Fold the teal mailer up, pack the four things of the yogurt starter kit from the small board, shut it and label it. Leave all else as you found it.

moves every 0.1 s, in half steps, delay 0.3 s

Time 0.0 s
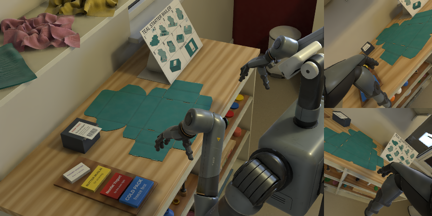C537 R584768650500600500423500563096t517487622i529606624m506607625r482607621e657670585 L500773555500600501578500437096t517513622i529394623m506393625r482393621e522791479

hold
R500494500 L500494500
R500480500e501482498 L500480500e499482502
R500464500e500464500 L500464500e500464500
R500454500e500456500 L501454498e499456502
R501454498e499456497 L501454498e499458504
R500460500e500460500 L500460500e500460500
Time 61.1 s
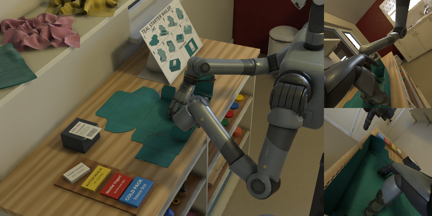C537 R511811655496600499439497421096t517487622i529605624m506608624r482607621e612769683 L524786621514585551477553419063t517508623i528400625m506456575r487460566e571780519

L471504512
Rm500504500 L479504508
L491500501
L506492494
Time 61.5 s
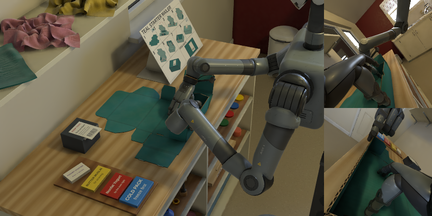C537 R511811655496600499439497421096t517487622i529605624m506608624r482607621e612769683 L517788625514585551477553419063t517508623i528400625m506456575r487460566e565780523

L506466483e509500490
L493438477
Rm500503501 L453444483
L408466491
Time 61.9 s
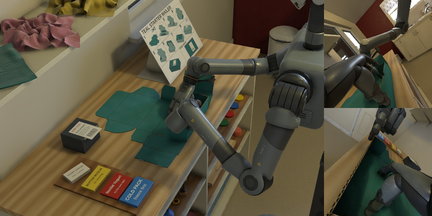C537 R511811655497600499439497421096t517487622i529605624m506608624r482607621e612769683 L519782622514585551477553419063t517507623i528400625m506456575r487460566e566780522

L379488497498500499500
L368502498494498500500t500497500i500502500
Rm500503501 L368522500485494501500t500491500i499508500
Rt502508503 L372544499475488505500t500488497i499512496
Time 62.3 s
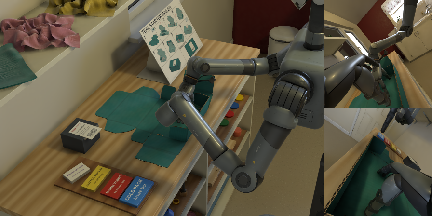C537 R511811655496600499439497421096t517487622i529605624m506608624r482607621e612769683 L500775620514585551477553418063t517507623i528400625m506456575r487460566e553776525

L379560499468486507500t500487491i499512493
L382566500463484509500t500487485i499512487
L390570502463484509500t500491492i499507495
L399572501468486509500t500495500i499506498m500500498r500500499
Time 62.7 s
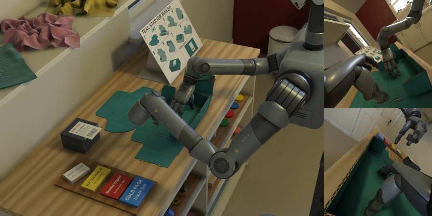C537 R511811655496600499439497421096t517487622i529605624m506607625r482607621e612769683 L477782619509592538481539410042t517494620i527414621m506456575r487460566e537766533

L426582501477490507500t500499497i500501496m500500501r500500501
L458588501486494504500t500499499i500501499m500500501r500500501
L481566500492498504500t501493498i500506499m500500498r500500498
L491530501t500500498i500501497m500500499r500500499
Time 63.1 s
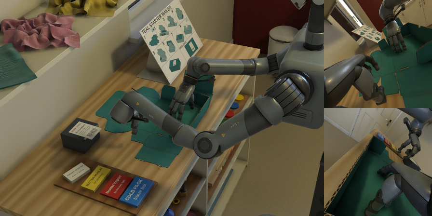C537 R511811655496600499439497421096t517487622i529605624m506607625r482607621e612769683 L456799618503599516489516402029t517485611i527422612m506456575r487460567e526755544

Lt500499499i500502498
Rm500503500 Lt500494499i500506498m500500498r500500498
Lt500503500i500499498m500500501r500500501
Rm500502500 Lt500504498i501496498
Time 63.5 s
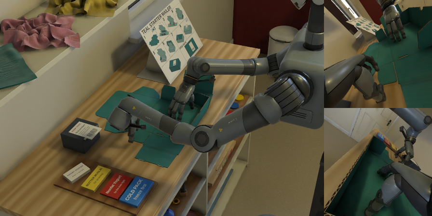C537 R511811655496600499439497421096t517487622i529605624m506607625r482607621e612769683 L455804618501599514490514402025t517482609i526425611m506456574r487460566e526755547

Rt502509503 L491508501
L491510503m500500501
Rm500502501 L490510505
L490510505
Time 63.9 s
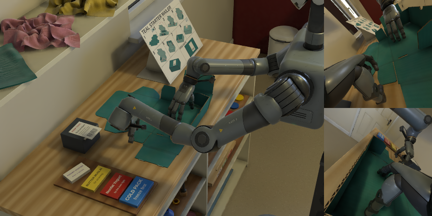C537 R511811655497600499439497421096t517487622i529605624m506607624r482607621e612769683 L455805618501599514490514402028t517484608i527423609m506456574r487460567e526755547

Rt502510503
hold
hold
Rm500502502
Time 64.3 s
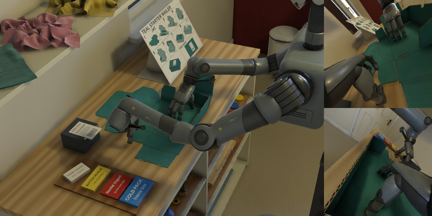C537 R511811655497600499439497421096t517487622i529605624m506607624r482607621e612769683 L455805619501599514490514402029t517485608i527423609m506456575r487460567e526754548

L495514503
L496526505
L496532505501498498500
L494528504
L494522504
L496516507
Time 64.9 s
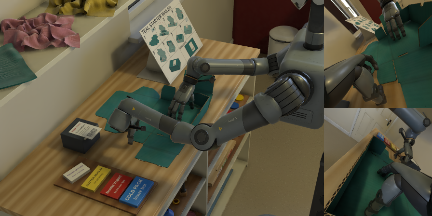C537 R511811655496600499439497421096t517487622i529605624m506607625r482607621e612769683 L455808619501599514490514402029t517485608i527423609m506456575r487460567e526755549

L497512510
L498512512
Rm500501500 L500512515
L500512515
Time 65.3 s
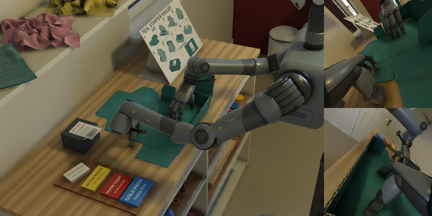C537 R511811655496600499439497421096t517487622i529605624m506608625r482607621e612769683 L455811620501599515491515402029t517485608i527423609m506456575r487460567e526755551

L501510517
L501510515
L500510513t500499500
Rt502511503 L500510515
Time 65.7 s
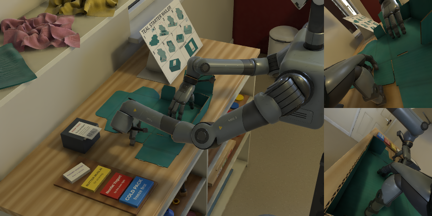C537 R511811655496600499439497421096t517487622i529605624m506607624r482607621e612769683 L456811622501599514491514401029t517485608i527423609m506456575r487460567e527755552

Lt501498500
hold
hold
Rt503512503 L500506513505502497500t502497499
Rm500502502 L500498513509502497500t502496499
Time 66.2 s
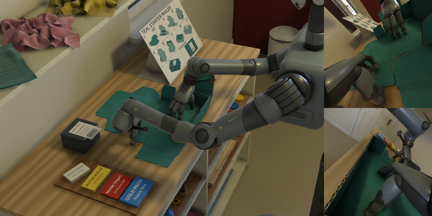C537 R511811655496600499439497421096t517486621i529605624m506607624r482607621e612769683 L456811623501599514491514401030t516486608i527423609m506456575r487460567e527755552

Rt503513504 L500488513516502495500
L501476515525500495500
L503468518529500495500t503495498
Rm500503501 L505466523529500495500
L508468528527500494500t504494497
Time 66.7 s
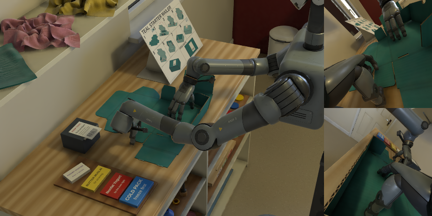C537 R511811655496600499439497421096t517486622i529605624m506607625r482607621e612769683 L457808623502598522490522403031t516487609i527423609m506456575r487460567e527756550

Rt502513504 L509474530525500495500t503495497
L510480533523500495500
L510488535521500494500t502498499
Rt502512503m500502500 L509490532514500496500t501500500
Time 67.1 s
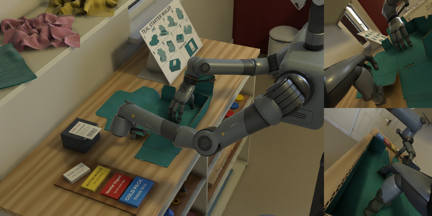C537 R511811655496600499439496421096t517487622i529605624m506607625r482607621e612769683 L458798626504590543490543410026t518482607i527423609m506456575r487460567e529759547

R501540498 L505488525509498499500t500501501
L509494530t500502501
R501540498t502511503 L512502540t499502501
Rm500501501 L513506544503500499500t499502501
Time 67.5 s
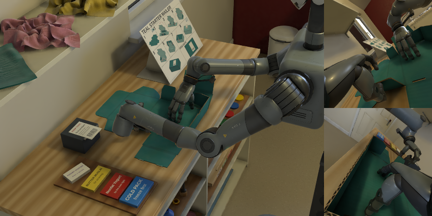C537 R511811655497600499439497421096t517488622i529605624m506608624r482607621e612769683 L461794632506585552491553415025t519481606i527423609m506456575r487460567e531761548

Rm500501501 L514510542t499502500
L512516542504500499500t499502500
Rm500501501 L512518540504500499500
L513522538504500499500
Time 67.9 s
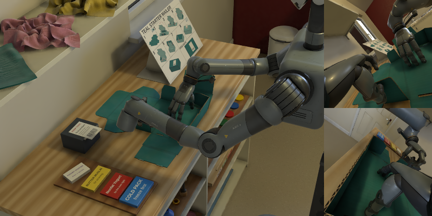C537 R511811655497600499439497421096t517487622i529605624m506608624r482607621e612769683 L465793640506584554492554416027t518483607i527423609m506456575r487460567e533763551

L512526535504500499500t499501500
L507528532
L502528526
L502530520
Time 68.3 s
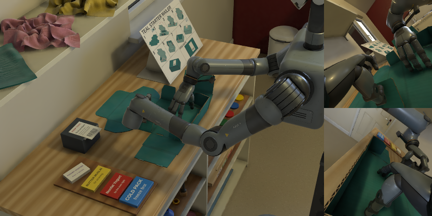C537 R511811655497600499439497421096t517487622i529605624m506607624r482607621e612769683 L469796648506582556492557418029t517485608i527423609m506456575r487460567e535764555

R503540499t501512503 L500526513
Rm500501502 L493504502498500499500t501500500
L486482491496500499500
L483468480494500500500
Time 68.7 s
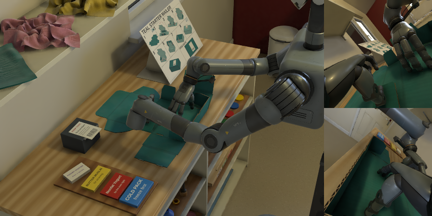C537 R511811655497600499439497421096t517487622i529605624m506607624r482607621e612769683 L471802653506582557492557418029t517485608i527423609m506456575r487460567e536764559

L479464474492500499500
Rm500500501 L474460469487500500500
L472458464483500501500
L464470449483500501500
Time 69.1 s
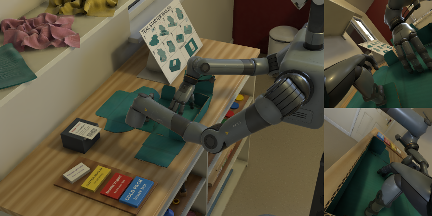C537 R511811655496600499438497421096t517487622i529605624m506608625r482607621e612769683 L470796649505584554492554416029t517485608i527423609m506456575r487460567e535764555

R501540498 L458484430484500499500
L457492413483500501500
L462498402481500500500
L486512395479500500500
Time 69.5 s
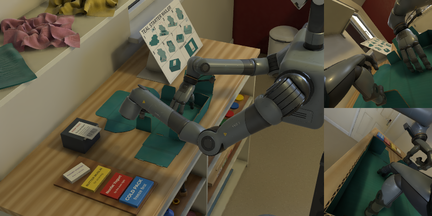C537 R511811655496600499438497421096t517487622i529605624m506608625r482607621e612769683 L465787639504590544491544411029t518485608i527423609m506456575r487460567e530760549

L510524392481502500500
Rt501513504 L528532393481502500500
Rm500500501 L536538396481500500500
L538544403484500499500
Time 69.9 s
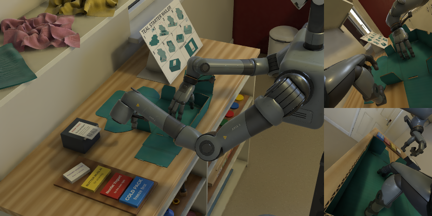C537 R511811655496600499439497421096t517487622i529605624m506607625r482607621e612769683 L461787616503595530490531405029t518485608i527423609m506456575r487460567e531761535

L534548412485502500500
L524562438490502499500
L511572466494500498500
R502540501t502512503 L502552488
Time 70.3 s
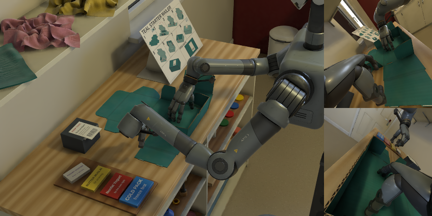C537 R511811655496600499438497421096t517487622i529605624m506607625r482607621e612769683 L471796590501599517490517402029t518485608i527423609m506456575r487460567e541765519

hold
L493506502498502499500
Rm500499500
L492506504
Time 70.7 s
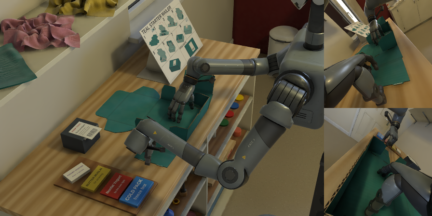C537 R511811655497600499439497421096t517487622i529605624m506608625r482607621e612769683 L473805585502599515490515402029t518485608i527423609m506456575r487460567e545767517

Rm500499501 L491516501
L490524499498500499500
L491528501
L494526504
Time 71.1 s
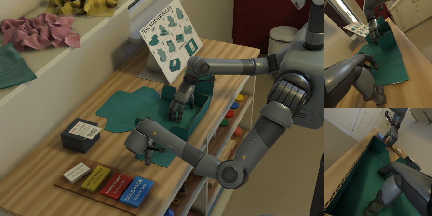C537 R511811655497600499439498421096t517487622i529605624m506608623r482607621e612769683 L473806585502599514489514402029t518485608i527423609m506456575r487460567e545767517

Rm500498502 L496520507
L498516508
L499512510
Rm500498502 L500510513
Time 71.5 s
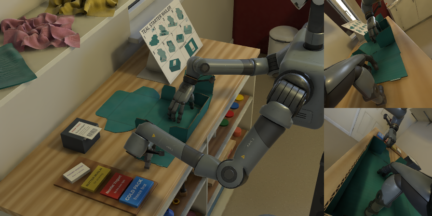C537 R511811655497600499439498421096t517487622i529605624m506608624r482607621e612769683 L473810585502599513489513401029t518485608i527423609m506456575r487460567e545768518

L501510515t500499500
L501510515
Rt501511503 L500510515
L500508513
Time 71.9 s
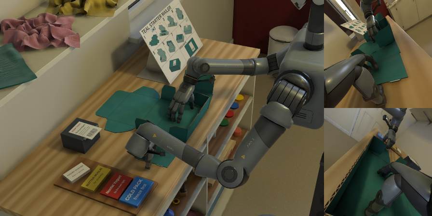C537 R511811655497600499439497421096t517487622i529605624m506608624r482607621e612769683 L473811587501599513489513401029t517485608i527423609m506456575r487460567e545768519

Rt501510502 L500508513
Rm500498502 L500510513
hold
Rt501510502
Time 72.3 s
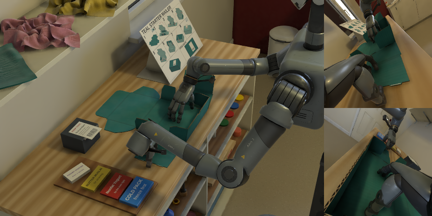C537 R511811655496600499438497421096t517486622i529605624m506607624r482607621e612769683 L474811588501599512489512401030t516486608i527423609m506456575r487460567e545768519

Rt501508502 Lt501497499
Rt501507501 L498510512t502497499
R501540498t501505501
hold
Lt502496499
Rt501506501
hold
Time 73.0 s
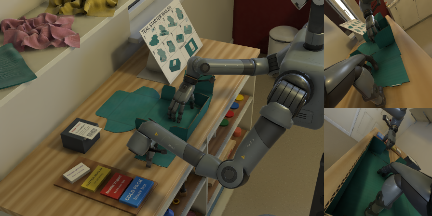C537 R511811655496600499438497421096t517486621i529605624m506607625r482607621e612769683 L474811589501599512489512401030t517486608i527423609m506456575r487460567e545768519

L500504513505498497500
L500496513510498495500t502497499i500501500
Rt501507502 L500484513516500495500t502496500i500502500
L500474513522504497500t502492498i500507498m500500497r500500498
L503470511525508495500t502487497i499510497r500500497
L504468514527510494500t502483496i499511497m500500497r500500497
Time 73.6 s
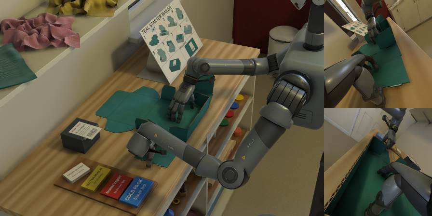C537 R511811655496600499439497421096t517485621i529605624m506607625r482607621e612769683 L474809589503598518490519402030t516487609i527424609m506456575r487460567e546769519

Rm500500501 L505470516528514492500t503486497i500505499m500500497r500500497
Rt501507501 L507472517526516492500t502488498i500502500m500500497r500500497
L508478521523520493500t502492499i500499500m500500497r500500497
L508484521519522493500t502493499i500501500m500500497r500500497
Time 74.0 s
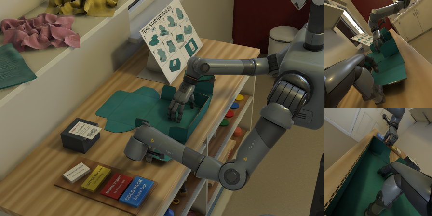C537 R511811655496600499439497421096t517485621i529605624m506606625r482607621e612769683 L476800589508592538482539410017t516479607i526435606m506456570r487460562e546769519

Rt501507502 L505494516513522494500t501498501i500499501m500500497r500500497
L503504509506520496500t501494500i500504500m500500497r500499498
R503540499 L503518511503514497500t501497501i500502501m500499498
L503528518501508498500t501496500i500503501m500499500r500499501
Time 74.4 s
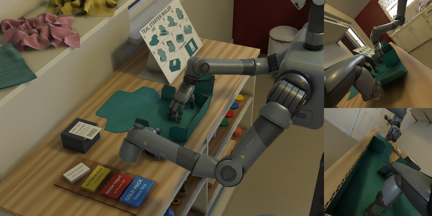C537 R511811655497600499439497421096t517486621i529605624m506607624r482607621e612769683 L478796592518587547470550419011t517473606i526435606m506456566r487460559e542767523

L501528517t500496499i500503500m500500501
L499522510500502500500t500495499i500504499m500500502
R503540499 L498514508t500494499i499504499m500500501
Lt501493498i500504499
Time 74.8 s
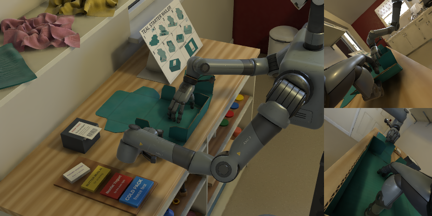C537 R511811655497600499438497421096t517486621i529605624m506607624r482607621e612769683 L480800594521586546466551421007t518471606i525438607m506455566r487458559e540767526

Rm500500502 Lt501492498i500504499
R502540501 Lt501491498i500504499
Lt501490497i500504499
Rt501507501 Lt501489496i499504499m500500499
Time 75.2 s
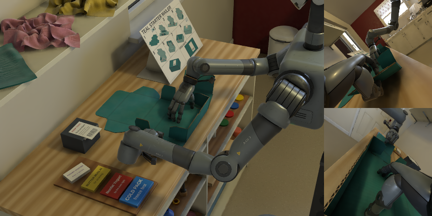C537 R511811655496600499439497421096t517485621i529605624m506607625r482607621e612769683 L480801594520586546465551421002t517469606i525444605m506455567r487458559e540767526

Lt502488496i500504499r500500499
R502540501 L497506510t502487496i500503499
Rt500507502 Li500503500m500500499
R503540499m500500501 Lt502487495i500502499r500501499
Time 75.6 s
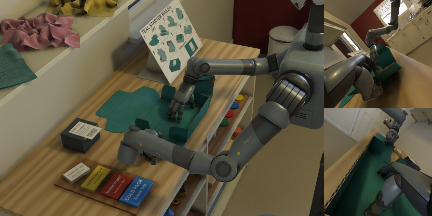C537 R511811655496600499439497421096t517486621i529605624m506607625r482607621e612769683 L480801594520586546465550421000t517467606i524449604m506455566r486457559e540767526

Li500503499m500500499
Lt502486494i500503498m500500499
L497496510m500500499r500500498
Rm500501501 L496484511499500497500
L499474516489500503500m500500499
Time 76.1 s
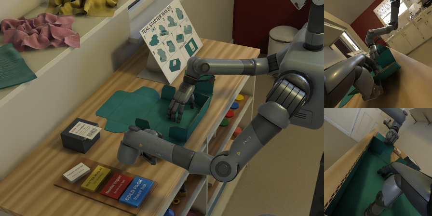C537 R511811655496600499438497421096t517485621i529605624m506606625r482607621e612769683 L480801594520586546465550421000t517467606i524450604m506455565r486457559e540767526

Rt501506501m500501501 L501470521478498510500
L503468528470498514500i500504498
Rm500501501 L507468532466500514500
Rt501506501 L507468536466500514500
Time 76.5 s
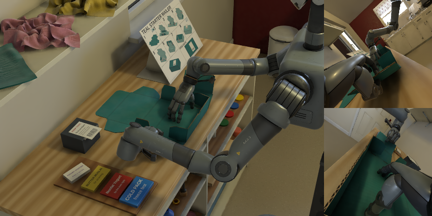C537 R511811655496600499438497421096t517486621i529605624m506607625r482607621e612769683 L481796596517591538463542417000t517466606i524449604m506455564r486456558e540766524

Rt501506502 L507472536466498514500t502486494
R501540498 L507474536466498514500
Rt501507502 L509476538466500514500
Rt501507501 L508478540465500516500
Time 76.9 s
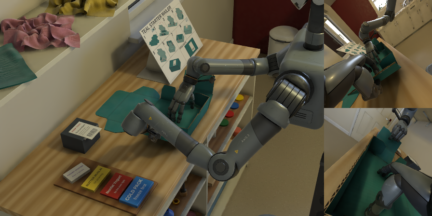C537 R511811655497600499438497421096t517486621i529605624m506608624r482607621e612769683 L483790601508598517460518410000t517466607i524449605m506455564r486456558e537763524

L509480543465500516500
Rt501506501 L509484543465500516500i500506496
Rt501507502 L509488543465498516500
L511490544470498514500
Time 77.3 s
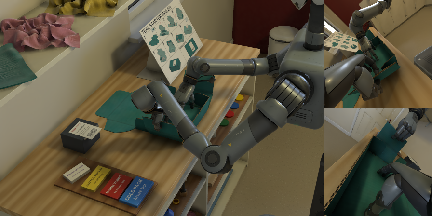C537 R511811655497600499438497421096t517486621i529605624m506608624r482607621e612769683 L487784608495599487459486410000t517465607i524448606m506455564r486456558e530758530

L511490545475500511500
L511494545483500507500
L511496544t502489494
Rt500507501 L507496532t501495497i500503498
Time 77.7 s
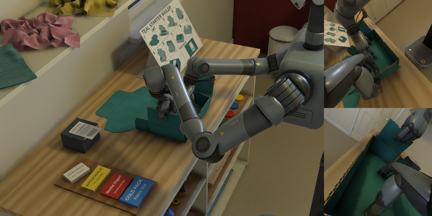C537 R511811655497600499438497421096t517486621i529605624m506607624r482607621e612769683 L491782616485592464462461416000t517465607i524448606m506455564r486456558e525754540

Rt500506501 Lt500500499i500499501r500501500
L495498509t500500499i500496502r500500499
R504540499 Lt500500499r500500499
Lt500500498i500496500r500499500
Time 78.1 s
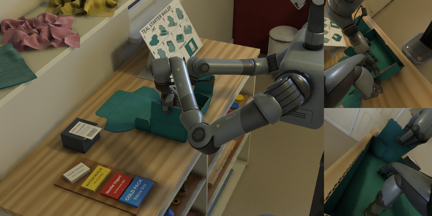C537 R511811655497600499438497421096t517486621i529605624m506607624r482607621e612769683 L493781621484591461463457417000t517467609i524450605m506455564r486456558e524753545

L494504504t500501498i500496500r500500501
Rt499506501 Lt500501498
hold
Rm500500501
